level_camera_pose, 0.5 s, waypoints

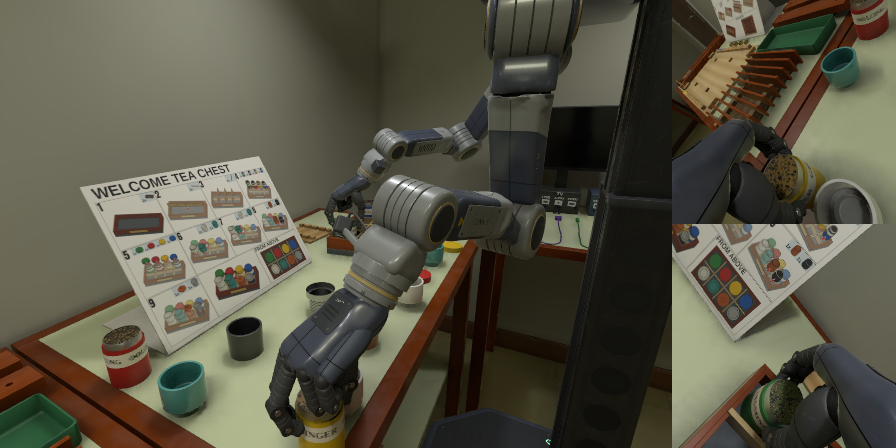R 20 292 922, 0 100 1, -99 0 13, 46, tips 15 15 124, 24 76 125, 6 76 125, -10 42 56, -22 41 51. L -27 309 315, 0 100 0, 86 0 50, 46, tips 15 -16 124, 24 -77 125, 6 -78 125, -10 -42 57, -22 -42 51. Base. Camera 368, -1 30 95, 100 3 0
R505573480500600501401500513046t500500500i500500500m500500500r500500500l500500500 L493577329500600500586500550046t500500500i500500500m500500500r500500500l500500500 B500500500

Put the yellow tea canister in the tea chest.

R505573481500600501401500513056t500495500i500505500m500505500l501499501 L493565331500600500586500550032t502476495i499513498m500513497r500498499
